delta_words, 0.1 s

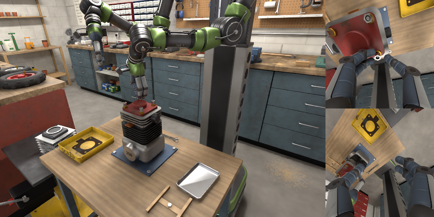R -282 164 834, 0 100 0, -28 0 96, 70, tips 0 -45 145, 12 43 147, -12 43 146. L -112 289 737, 1 100 -1, -52 1 86, 20, tips 0 19 145, 12 -17 146, -12 -19 146. Base. Camera 549, -2 44 90, 100 4 0

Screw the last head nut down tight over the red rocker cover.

R right 0 open 1t500500500i500500500m500500500 L left 2 near 1 ccw 34 close 1t500501500m500501500 B500500500
